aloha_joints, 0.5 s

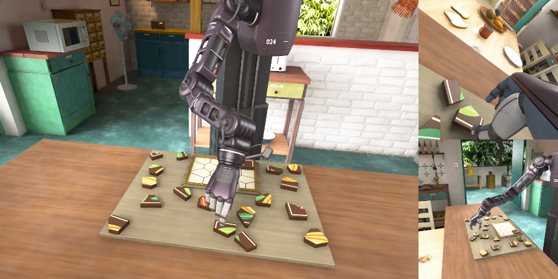R joints 23 34 -17 78 9 -69 52, 541 -368 67, 0 0 -100, 76 -65 0, 26, tips 13 13 104, 13 66 105, 5 37 63, -8 34 56, -18 33 50. Torso joints 833. Base. Camera 926 -572 497, -81 33 -48, 35 93 4
[0.402, 0.591, -0.300, 1.357, 0.151, -1.203, 0.914, 0.32, 0.013, 0.013, 0.104, 0.013, 0.066, 0.105, 0.005, 0.037, 0.063, -0.008, 0.034, 0.056, -0.018, 0.033, 0.050, 0.833, 0.000, 0.000, 0.000]

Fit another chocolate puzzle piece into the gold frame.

[0.404, 0.597, -0.295, 1.380, 0.157, -1.227, 0.911, 0.32, 0.013, 0.013, 0.104, 0.013, 0.066, 0.105, 0.005, 0.037, 0.062, -0.009, 0.034, 0.056, -0.018, 0.033, 0.050, 0.805, 0.000, 0.000, 0.000]
